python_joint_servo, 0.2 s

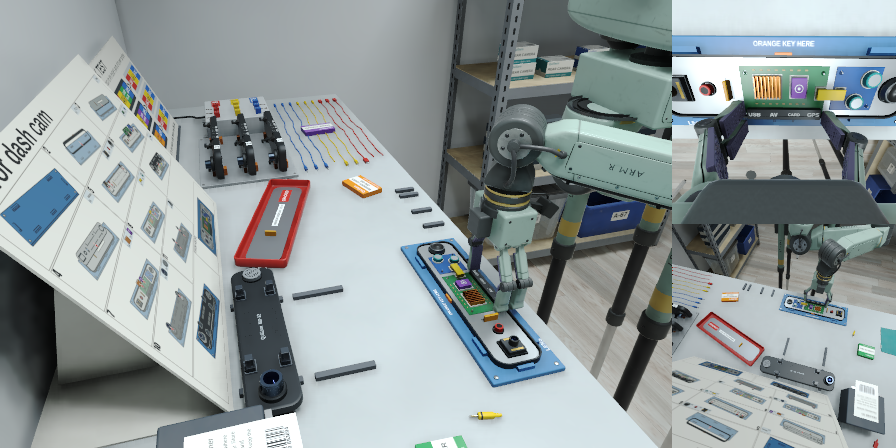R joints -98 101 69 134 68 97 141, 507 152 28, 0 0 -100, 0 -100 0, 93. Torso joints 538. Base. Camera 887 676 507, -21 -83 -52, -97 25 -2
arm.servo_j([-1.705, 1.758, 1.205, 2.335, 1.184, 1.696, 2.455])
arm.gripper.move(0.093)
torso.move(0.538)
base.move(0.000, 0.000, 0.000)

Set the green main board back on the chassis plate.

arm.gripper.move(0.102)
